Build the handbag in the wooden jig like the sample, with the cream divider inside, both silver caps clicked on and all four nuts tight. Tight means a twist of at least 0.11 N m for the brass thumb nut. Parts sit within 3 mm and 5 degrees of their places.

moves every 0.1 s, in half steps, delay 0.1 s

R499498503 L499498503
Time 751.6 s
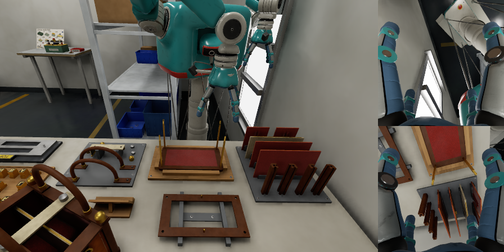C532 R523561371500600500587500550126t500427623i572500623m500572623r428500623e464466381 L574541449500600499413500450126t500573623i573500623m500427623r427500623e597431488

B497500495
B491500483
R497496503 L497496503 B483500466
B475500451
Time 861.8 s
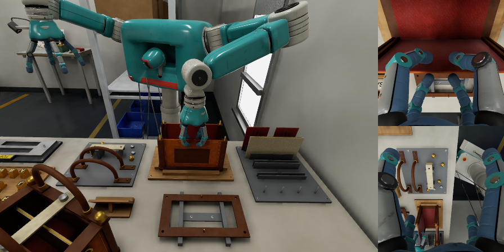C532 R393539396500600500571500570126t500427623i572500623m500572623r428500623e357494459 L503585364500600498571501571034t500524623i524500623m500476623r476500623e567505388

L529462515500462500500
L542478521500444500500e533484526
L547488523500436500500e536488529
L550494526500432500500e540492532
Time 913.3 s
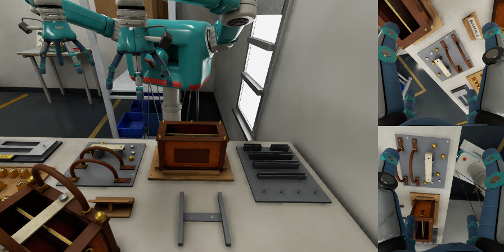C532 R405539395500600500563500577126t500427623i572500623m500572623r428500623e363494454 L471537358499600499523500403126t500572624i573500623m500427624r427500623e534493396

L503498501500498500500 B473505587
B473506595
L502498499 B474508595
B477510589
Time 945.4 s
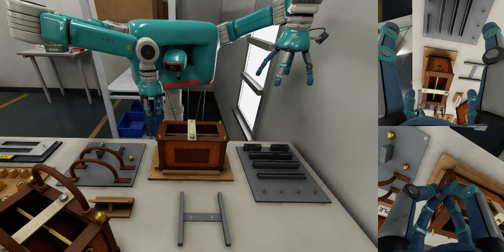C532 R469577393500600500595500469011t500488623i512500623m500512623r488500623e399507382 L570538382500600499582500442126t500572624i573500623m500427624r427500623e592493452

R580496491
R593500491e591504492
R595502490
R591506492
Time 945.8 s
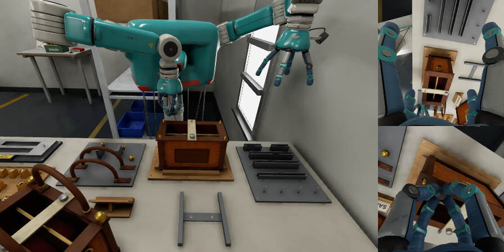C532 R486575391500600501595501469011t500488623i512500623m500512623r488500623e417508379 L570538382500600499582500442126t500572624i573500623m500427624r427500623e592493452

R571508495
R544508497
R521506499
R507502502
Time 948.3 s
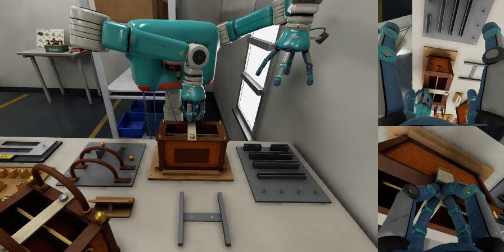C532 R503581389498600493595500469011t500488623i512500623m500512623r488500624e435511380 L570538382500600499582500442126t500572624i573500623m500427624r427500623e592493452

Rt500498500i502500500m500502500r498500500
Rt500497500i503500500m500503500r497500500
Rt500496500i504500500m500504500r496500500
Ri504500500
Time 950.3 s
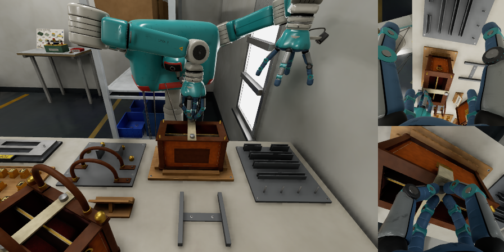C532 R503578389498600493595500469011t500488623i513500624m500513624r488500624e434509380 L570538382500600499582500442126t500572624i573500623m500427624r427500623e592493452

Rt500505500i494500500m500493500
Rt500504500i495500500m500494500r506500500
Rt500505500i495500500m500494499
Rt500503499i496500499m500496498r504500498
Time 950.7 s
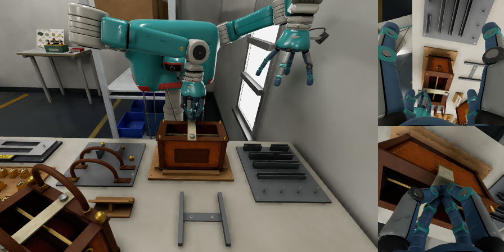C532 R503578389498600493595500469002t500492624i509500624m500508625r492500625e434509380 L570538382500600499582500442126t500572624i573500623m500427624r427500623e592493452

R499502503t500506497i492500496m500491495r509500495
R499506503i491500496m500490495r510500495
R499508503t500506497
R498512501i492500496
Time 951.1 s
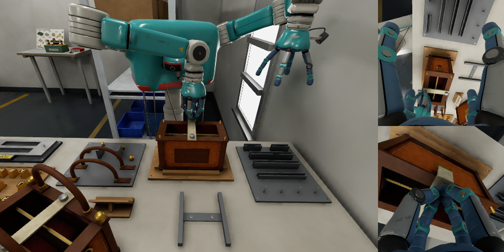C532 R503578389498600492595500469000t500494624i508500624m500507624r493500625e435510380 L570537382500600499582500442126t500572624i573500623m500427624r427500623e592493452

R498518501
R498524501
R496526501
R496530501t500508496i489500494m500487493r513500493
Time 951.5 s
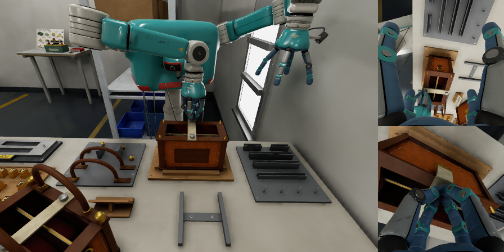C532 R503579389499600492595499469000t500494624i508500624m500507624r493500625e435510380 L570537383500600499582500442126t500572624i573500623m500427624r427500623e592493452

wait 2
R496522500
R496514501t500507496m500488494r512500494e507500502
R496498501t500503497i494500496m500493495r507500495
R496482501t500494499i504500499m500504498r496500498
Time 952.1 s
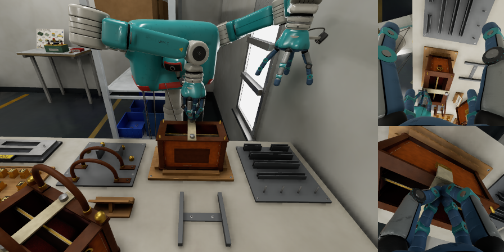C532 R503579389498600492595499469000t500494624i508500624m500506624r493500625e435509380 L570538383500600499582500442126t500572624i573500623m500427624r427500623e592494452

R496474501t500488500i510500500m500511499r489500499
R499476503t500489500i511500500m500512499r489500499
R501486502t500492500
Ri505500500
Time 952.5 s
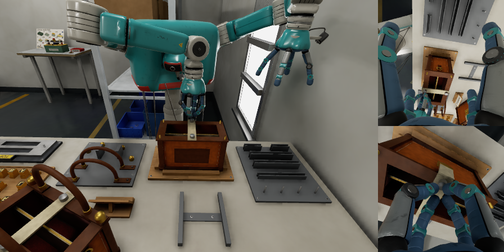C532 R503575389498600493595500469015t500485623i514500623m500513623r486500623e434507381 L570537382500600499582500442126t500572624i573500623m500427624r427500623e592494452

hold
hold
hold
hold
hold
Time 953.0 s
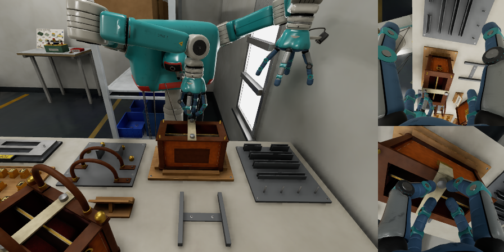C532 R503574389498600493595500469024t500481623i519500623m500519623r481500623e434507381 L570537382500600499582500442126t500572624i573500623m500427624r427500623e592493452

R500498504
hold
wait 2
R496492500t500495500i505500500m500505500r495500500
R490488497501502502500
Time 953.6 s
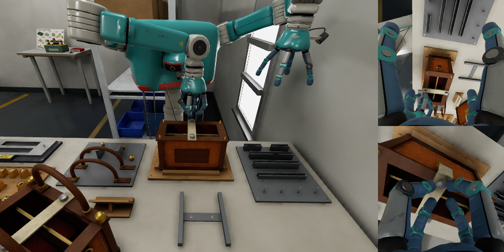C532 R503575389498600493595500469024t500481623i519500623m500519623r481500623e434507381 L570538382500600499582500442126t500572624i573500623m500427624r427500623e592493452

R472490493501504502500
R451496488500508500500
R429500482502512499500
R414502477502516499500
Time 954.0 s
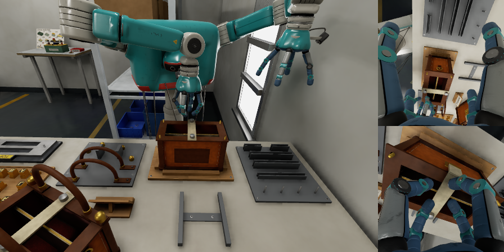C532 R495573387497600493594500465033t500477623i524500623m500523623r477500623e424506380 L570538382500600499582500442126t500572624i573500623m500427624r427500623e592493452

R405502474502516499500
R402504473502516499500e398494508
R403510474502516499500e405496514
R405518474502516499500e409504519
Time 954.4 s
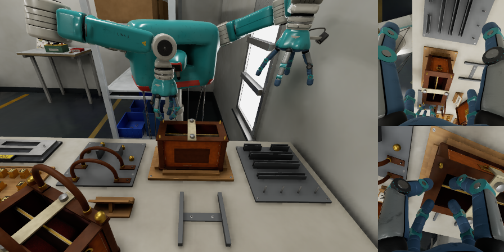C532 R477574382497600495589500455034t500477623i524500623m500524623r477500623e408506380 L570537382500600499582500442126t500572624i573500623m500427624r427500623e592493452

R407524473502516499500e413508524
R407524475502516499500
R407524475502516499500
R407526475501516497500
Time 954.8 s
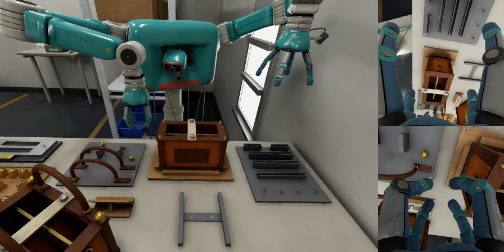C532 R456580376498600497583500444034t500477623i524500623m500524623r477500623e388507386 L570538382500600499582500442126t500572624i573500623m500427624r427500623e592494452

R407526475503514497500
R409526474504514499500
R416526476502514499500
R427526480500514500500
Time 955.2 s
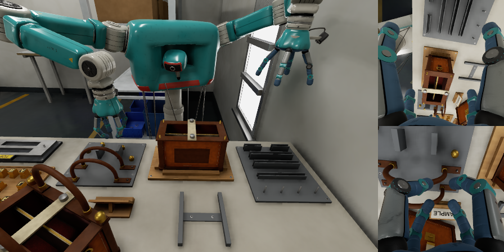C532 R435586370499600499576500435034t500477623i524500623m500524623r477500623e372508395 L570537382500600499582500442126t500572624i573500623m500427624r427500623e592494452

R448530487500510500500
R469536492
R488532496500502500500e501504497
R498524501
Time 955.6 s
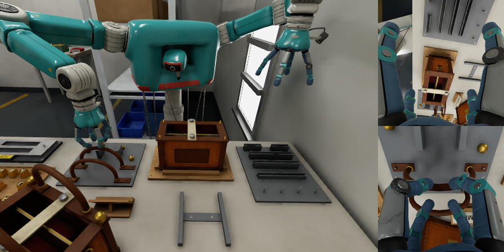C532 R423593367500600500571500429034t500477623i524500623m500524623r477500623e366510399 L570537382500600499582500442126t500572624i573500623m500427624r427500623e592494452

R501510502
hold
hold
R501498502
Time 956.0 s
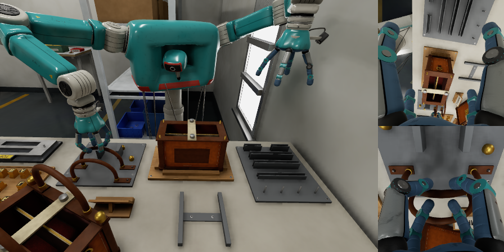C532 R423597367499600500570500429034t500477623i524500623m500524623r477500623e367511398 L570537382500600499582500442126t500572624i573500623m500427624r427500623e592494452

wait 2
R500498500
R501500502t500504500i496500500m500497500r504500500
R501500502i495500500m500496500
Rt500505500i495500500r505500500
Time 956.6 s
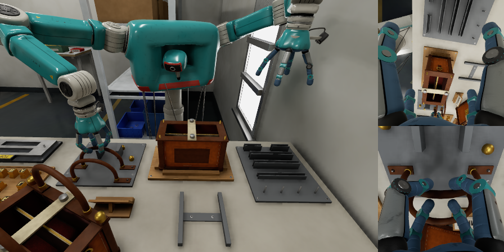C532 R423598367499600500571500429031t500478623i523500623m500523623r478500623e367511398 L570538382500600499582500442126t500572624i573500623m500427624r427500623e592494452

Rt500505500i495500500m500496500r505500500
Rt500504500i495500500m500496500r505500500
Rt500505500i495500500m500496500r505500500
Rt500505500i495500500m500496500r505500500
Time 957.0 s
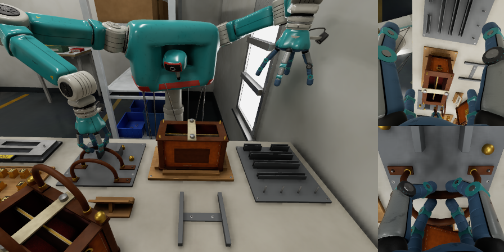C532 R423598367499600500571500429021t500483623i517500623m500518623r483500623e367511398 L570538382500600499582500442126t500572624i573500623m500427624r427500623e592494452

Rt500499500i499500500m500496500r500500499
Rt500503499i495500498m500497499r505500498
Rt500509495i486500493m500488494r514500493
Rt500516491i478500486m500480488r523500487
Rt500517490i476500485m500477486r524500485
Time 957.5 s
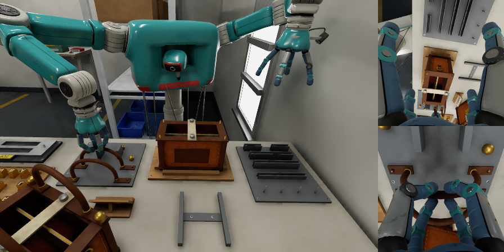C532 R423598367499600500571500429016t500486623i514500623m500516623r485500623e367511398 L570538382500600499582500442126t500572624i573500623m500427624r427500623e592494452

R499494503m500479487
R499486503i478500486r523500486
R501472502
R509452501
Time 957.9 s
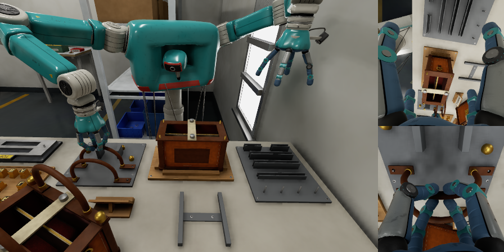C532 R423596367500600500571500429014t500487622i513500622m500514622r486500622e367511398 L570538382500600499582500442126t500572624i573500623m500427624r427500623e592494452

R518434502
R532422501
R543414501
R549410499
